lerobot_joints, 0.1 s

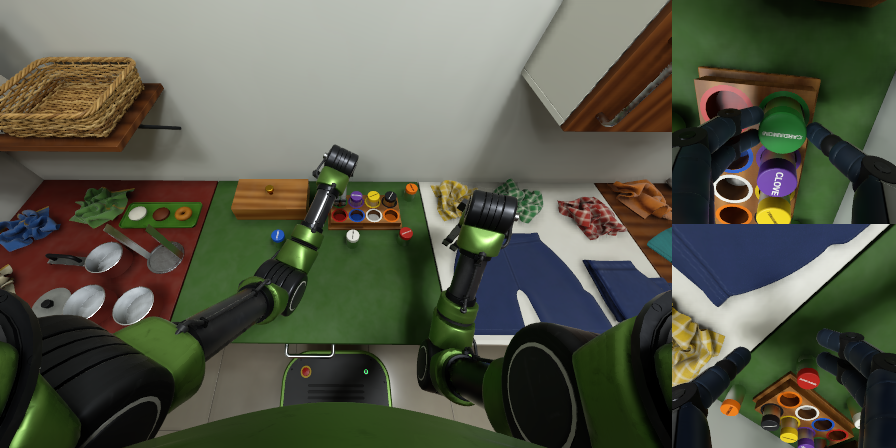R joints 14 2 136 -16 -95 -160, 461 -339 952, 10 0 -99, -76 64 -8, 59, tips 0 -39 146, 12 37 147, -12 37 147. L joints -25 31 79 -17 -73 -156, 663 -12 872, 0 0 -100, 100 1 0, 38, tips 0 28 145, 12 -26 146, -12 -28 146. Torso joints 573. Base. Head 0 57. Camera 103 -1 1565, 54 0 -84, 0 -100 0
{"right_j1.pos": 13.5, "right_j2.pos": 2.1, "right_j3.pos": 135.6, "right_j4.pos": -15.5, "right_j5.pos": -95.0, "right_j6.pos": -159.7, "right_grip.pos": 47, "right_thumb_x.pos": 0.0, "right_thumb_y.pos": -39.0, "right_thumb_z.pos": 146.0, "right_index_x.pos": 11.5, "right_index_y.pos": 37.2, "right_index_z.pos": 146.7, "right_middle_x.pos": -11.5, "right_middle_y.pos": 37.0, "right_middle_z.pos": 146.8, "left_j1.pos": -24.6, "left_j2.pos": 31.0, "left_j3.pos": 79.2, "left_j4.pos": -16.7, "left_j5.pos": -73.4, "left_j6.pos": -155.5, "left_grip.pos": 30, "left_thumb_x.pos": 0.0, "left_thumb_y.pos": 28.0, "left_thumb_z.pos": 145.1, "left_index_x.pos": 11.5, "left_index_y.pos": -26.2, "left_index_z.pos": 146.4, "left_middle_x.pos": -11.5, "left_middle_y.pos": -27.7, "left_middle_z.pos": 146.4, "t1.pos": 573.0, "forward.pos": 0.0, "left.pos": 0.0, "turn_left.pos": 0.0, "pan.pos": 0.1, "tilt.pos": 57.4}

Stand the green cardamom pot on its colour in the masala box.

{"right_j1.pos": 13.5, "right_j2.pos": 2.1, "right_j3.pos": 135.6, "right_j4.pos": -15.5, "right_j5.pos": -95.0, "right_j6.pos": -159.7, "right_grip.pos": 47, "right_thumb_x.pos": 0.0, "right_thumb_y.pos": -38.8, "right_thumb_z.pos": 146.0, "right_index_x.pos": 11.5, "right_index_y.pos": 36.8, "right_index_z.pos": 146.4, "right_middle_x.pos": -11.5, "right_middle_y.pos": 37.1, "right_middle_z.pos": 146.8, "left_j1.pos": -24.6, "left_j2.pos": 31.0, "left_j3.pos": 79.2, "left_j4.pos": -16.8, "left_j5.pos": -73.4, "left_j6.pos": -155.5, "left_grip.pos": 41, "left_thumb_x.pos": 0.0, "left_thumb_y.pos": 37.0, "left_thumb_z.pos": 145.1, "left_index_x.pos": 11.5, "left_index_y.pos": -35.2, "left_index_z.pos": 146.4, "left_middle_x.pos": -11.5, "left_middle_y.pos": -35.7, "left_middle_z.pos": 146.4, "t1.pos": 573.0, "forward.pos": 0.0, "left.pos": 0.0, "turn_left.pos": 0.0, "pan.pos": 0.1, "tilt.pos": 57.4}
